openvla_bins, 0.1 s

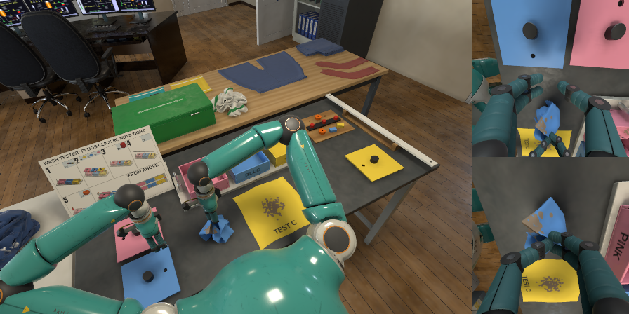R -82 214 848, 9 71 70, -43 -61 67, 0, tips 0 -4 142, 12 5 144, -12 6 145. L -250 268 778, 9 70 71, -43 -61 66, 22, tips 0 20 145, 12 -19 146, -12 -19 147. Base. Camera 850, -9 -70 -71

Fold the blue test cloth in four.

126 128 135 128 128 128 0 128 128 128 128 128 128 128 128 128 128 128 128 128 128 128 45 128 128 128 128 128 128 128 128 128 128 128 128
